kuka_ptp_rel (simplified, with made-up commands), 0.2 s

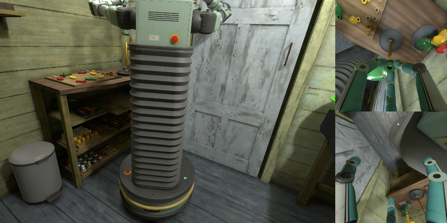R joints 103 27 -49 140 -98 138 162, 238 -137 1171, 0 0 -100, 0 100 0, 142, tips 0 -82 147, 71 41 147, -71 41 147. L joints 106 51 -85 81 -136 140 10, 524 368 1139, 0 -1 -100, 85 53 -1, 20, tips 0 15 146, 17 -10 147, -17 -10 146. Torso joints 385. Base. Camera -997 -95 1117, 92 5 -39, 8 -100 6

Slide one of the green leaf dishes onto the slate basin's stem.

R: PTP_REL {A1 0.01, A2 -0.06, A3 -0.02, A4 -0.02, A5 -0.01, A6 0.00, A7 0.04}
L: PTP_REL {A1 -1.38, A2 0.11, A3 -0.02, A4 0.32, A5 -0.31, A6 -0.23, A7 1.74}
L: GRIP(5.4)
